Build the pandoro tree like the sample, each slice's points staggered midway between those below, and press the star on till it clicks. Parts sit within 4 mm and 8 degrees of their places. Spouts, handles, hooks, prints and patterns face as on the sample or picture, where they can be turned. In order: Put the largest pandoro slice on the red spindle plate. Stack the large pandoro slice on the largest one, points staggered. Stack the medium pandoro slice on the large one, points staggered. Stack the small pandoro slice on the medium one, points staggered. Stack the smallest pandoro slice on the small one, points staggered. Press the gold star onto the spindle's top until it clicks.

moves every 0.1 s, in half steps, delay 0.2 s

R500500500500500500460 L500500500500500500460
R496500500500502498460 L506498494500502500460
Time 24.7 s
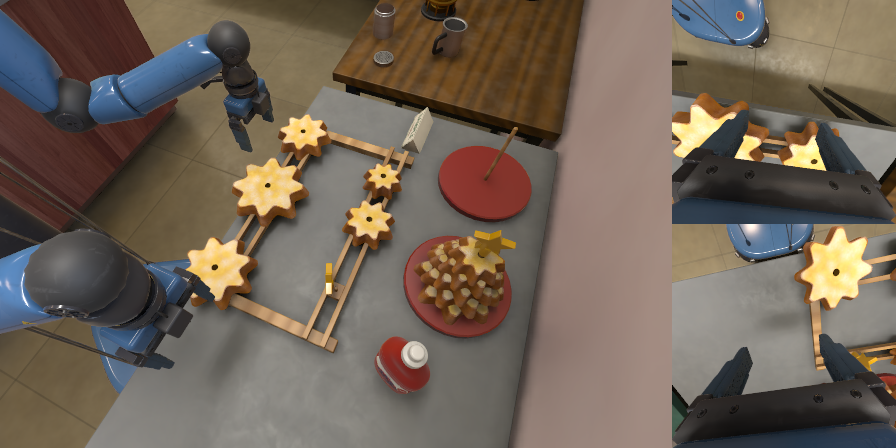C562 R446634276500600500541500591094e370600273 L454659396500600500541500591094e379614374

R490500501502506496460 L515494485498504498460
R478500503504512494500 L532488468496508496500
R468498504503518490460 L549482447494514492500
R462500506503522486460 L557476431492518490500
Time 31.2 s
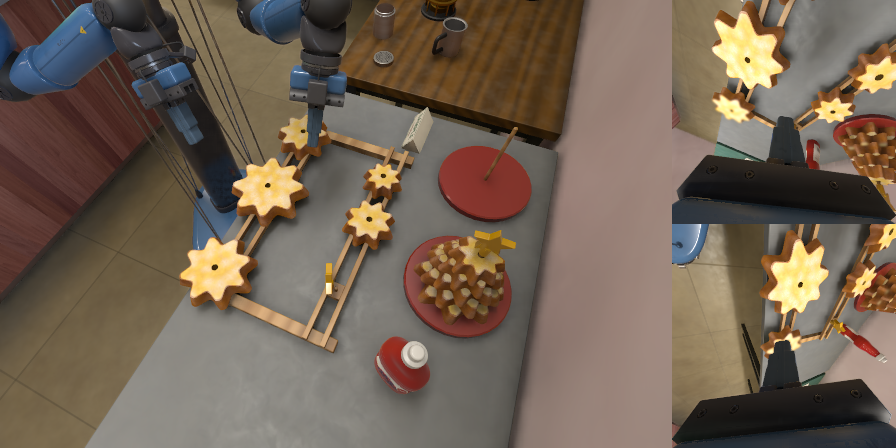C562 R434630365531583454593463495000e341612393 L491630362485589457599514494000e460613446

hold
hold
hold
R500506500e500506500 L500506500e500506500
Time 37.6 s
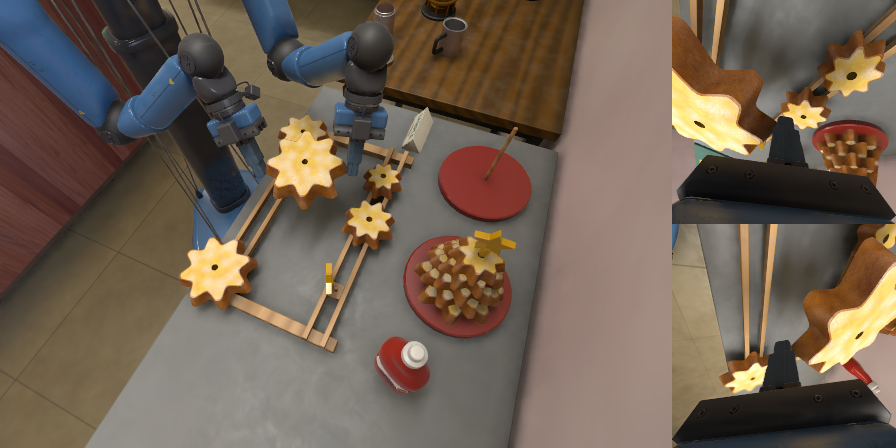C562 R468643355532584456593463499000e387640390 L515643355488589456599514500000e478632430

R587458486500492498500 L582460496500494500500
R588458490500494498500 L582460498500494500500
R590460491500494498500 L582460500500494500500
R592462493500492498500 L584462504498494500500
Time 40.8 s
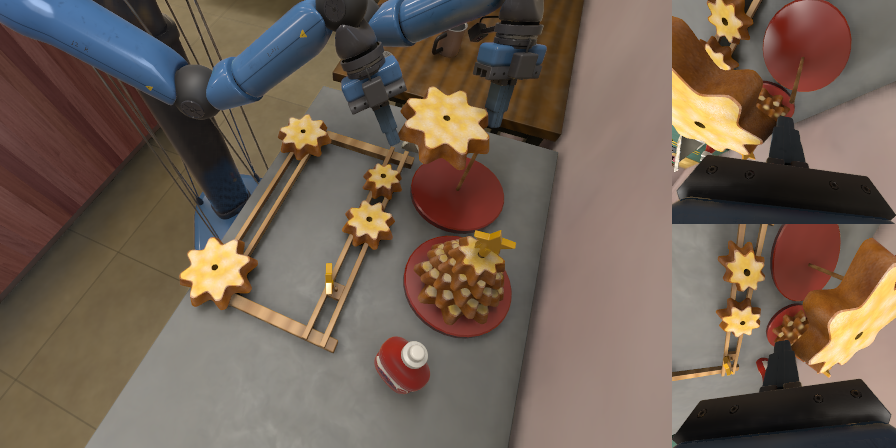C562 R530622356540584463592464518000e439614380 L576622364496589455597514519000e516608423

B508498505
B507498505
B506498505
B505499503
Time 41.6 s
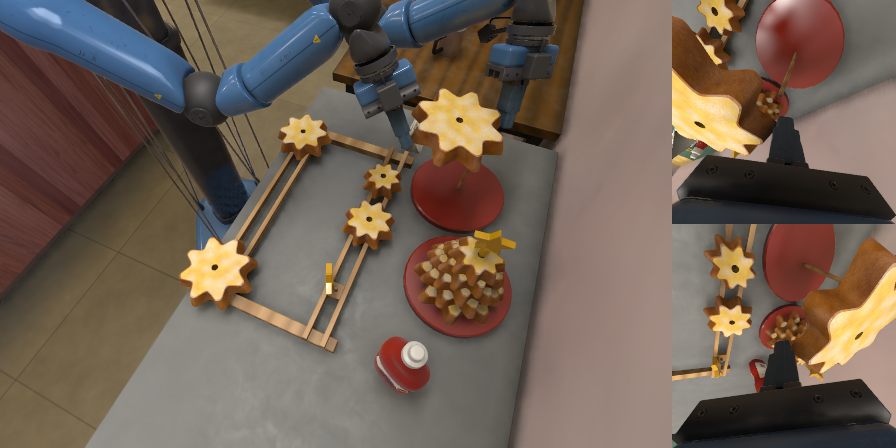C562 R535622354541584464591464520000e442614376 L580622364497589455597514522000e518608421

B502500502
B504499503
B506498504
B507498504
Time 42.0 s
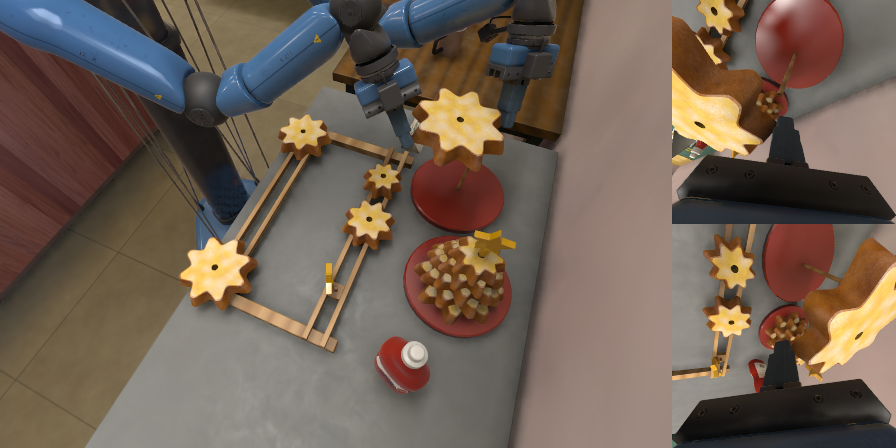C562 R536622354541584464591464520000e443614376 L581622364498589455597514522000e519608420

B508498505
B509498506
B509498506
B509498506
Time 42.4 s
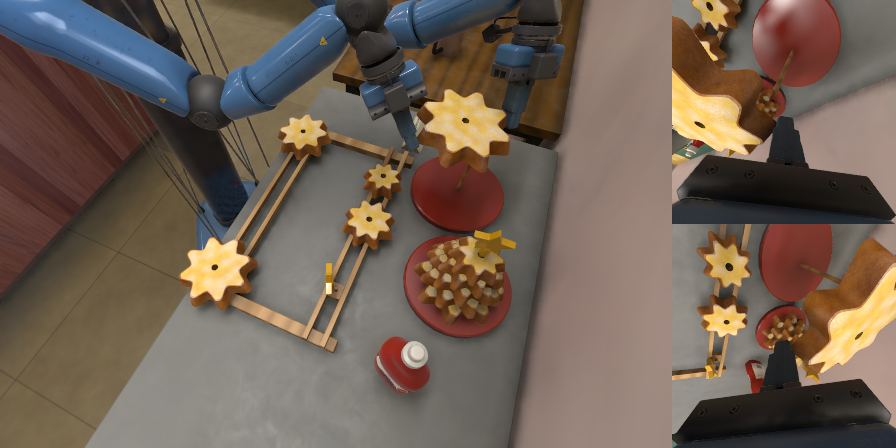C562 R539622353542584465591464522000e446614373 L583622363498589455596514523000e521608419

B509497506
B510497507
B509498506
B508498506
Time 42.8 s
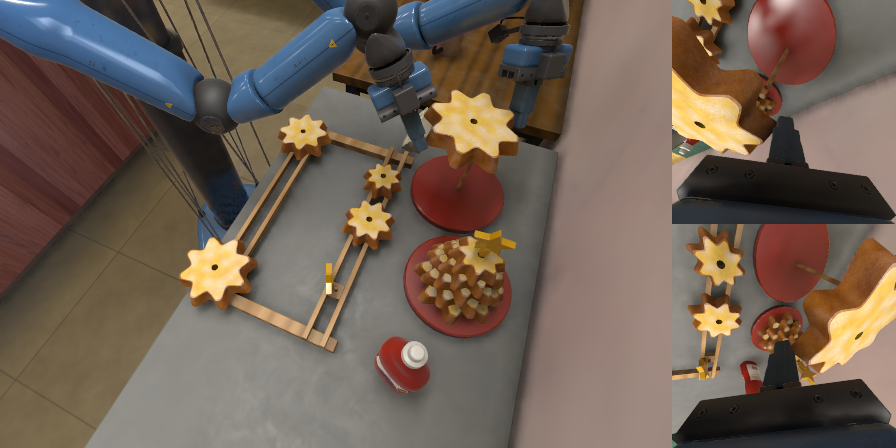C562 R542622352542584466590464523000e449614370 L587622363499589455596514525000e523608418

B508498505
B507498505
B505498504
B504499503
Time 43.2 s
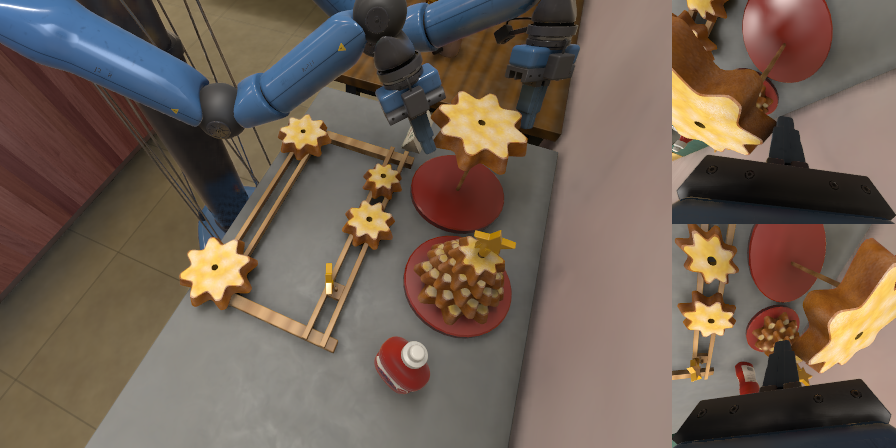C562 R545622351543584467590464525000e452614368 L590622363500589455595514527000e525608417

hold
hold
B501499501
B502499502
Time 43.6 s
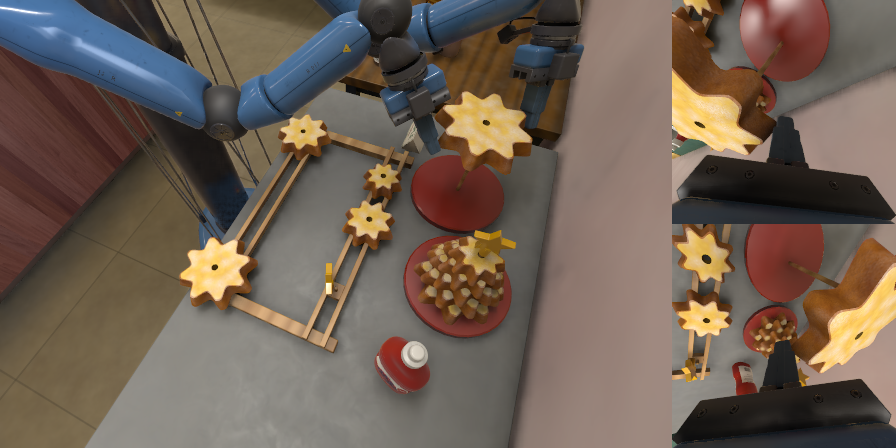C562 R547622350543584467590464526000e452614367 L591622363500589455595514528000e526608416

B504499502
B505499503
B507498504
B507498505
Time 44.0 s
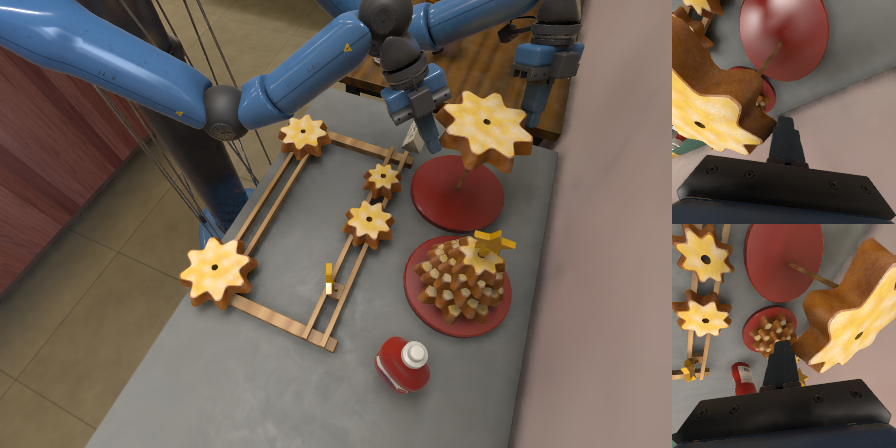C562 R547622350544584467589464526000e454614366 L592622363501589455595514528000e527608416

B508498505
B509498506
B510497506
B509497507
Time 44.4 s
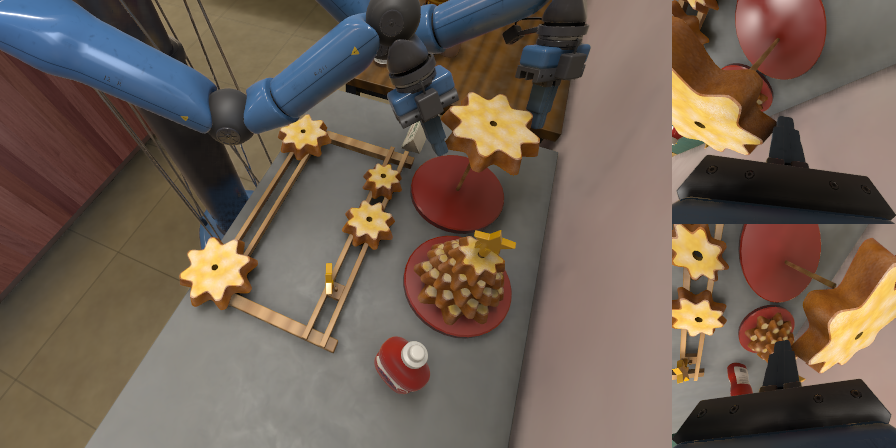C562 R551622349544584468589464528000e456614364 L595622363501589455594514530000e529608414

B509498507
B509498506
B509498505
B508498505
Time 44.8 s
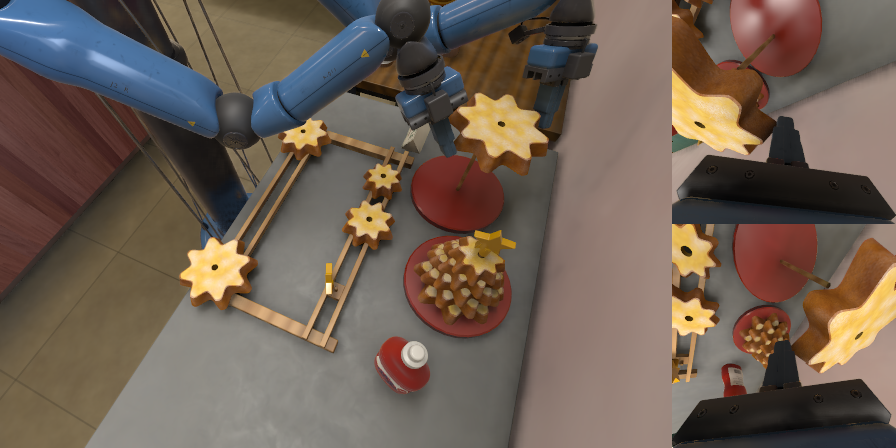C562 R554622349545584469588464529000e460614361 L598622363502589455594514532000e531608413

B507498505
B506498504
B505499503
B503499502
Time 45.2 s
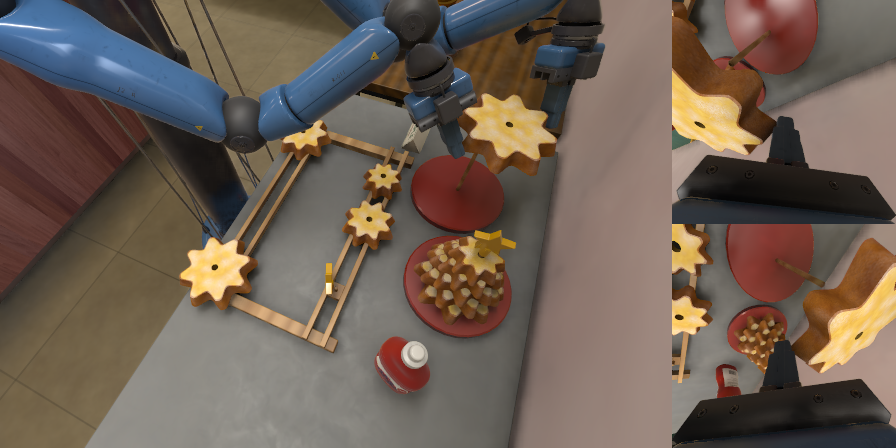C562 R557622348545584470588464531000e462614359 L601622363503589455593514533000e533608412

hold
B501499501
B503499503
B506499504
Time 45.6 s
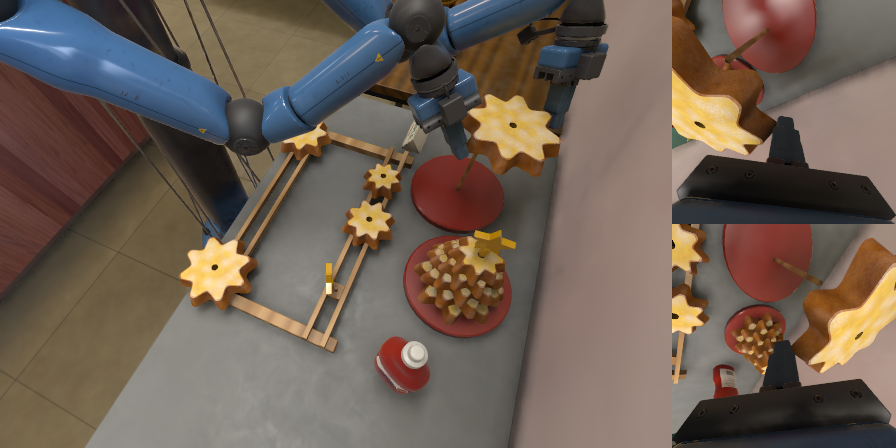C562 R558622348545584470588464531000e463614358 L602622363503589455593514534000e533608412

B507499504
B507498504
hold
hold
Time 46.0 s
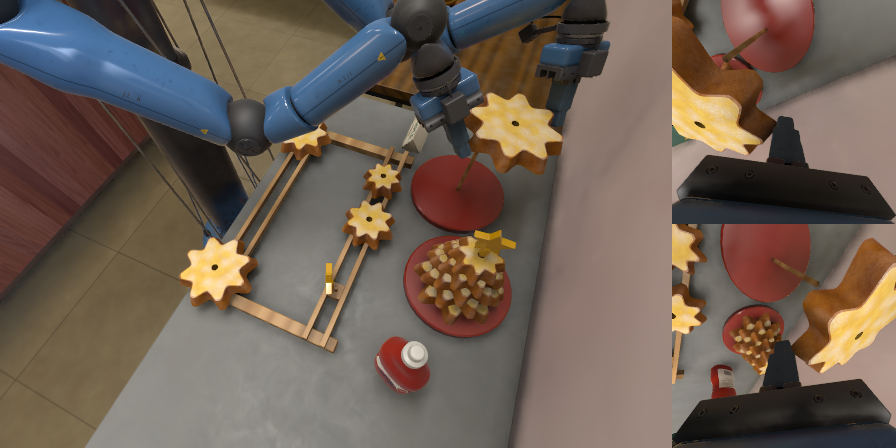C562 R560622347546584470587464532000e465614357 L603622363504589455593514535000e535608411

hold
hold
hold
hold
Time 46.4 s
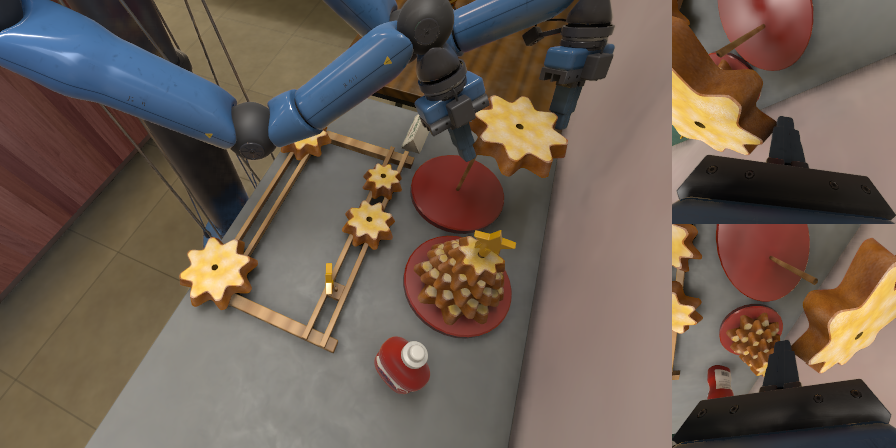C562 R560622347546584470587464532000e466614356 L604622363504589455593514535000e535608411

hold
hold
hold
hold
